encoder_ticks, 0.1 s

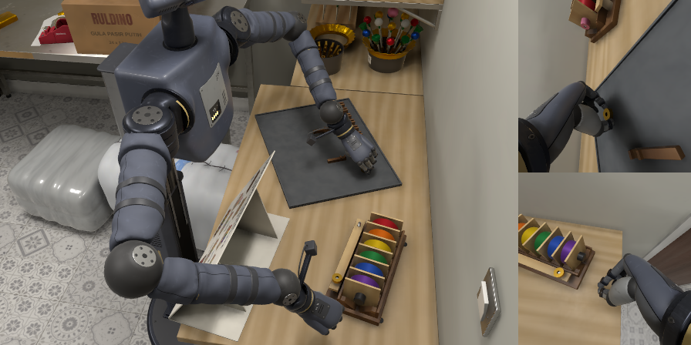R joints 87 72 -123 106 71 -25 61, 471 -299 114, -17 45 -88, 96 -10 -24, 0, tips 13 38 123, 19 49 125, 7 44 68, -10 41 61, -21 40 55. L joints 40 64 -85 106 4 -30 34, 476 296 22, 32 30 -90, -69 73 0, 11, tips 15 -28 125, 15 -65 126, 6 -44 74, -10 -40 66, -21 -39 59. Torso joints 845. Base. Camera 569 -931 1170, -25 67 -69, 95 31 -4
3041,2864,650,3259,2857,1768,2745,0,13,38,123,19,49,125,7,44,68,-10,41,61,-21,40,55,2506,2780,1078,3255,2089,1704,2438,11,15,-28,125,15,-65,126,6,-44,74,-10,-40,66,-21,-39,59,845,0,0,2048

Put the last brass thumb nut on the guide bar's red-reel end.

3041,2864,650,3260,2857,1768,2745,0,14,42,122,19,52,125,7,44,67,-10,41,60,-21,40,55,2506,2781,1077,3254,2090,1705,2438,0,15,-35,123,16,-57,123,6,-44,73,-10,-40,65,-21,-39,59,845,0,0,2048
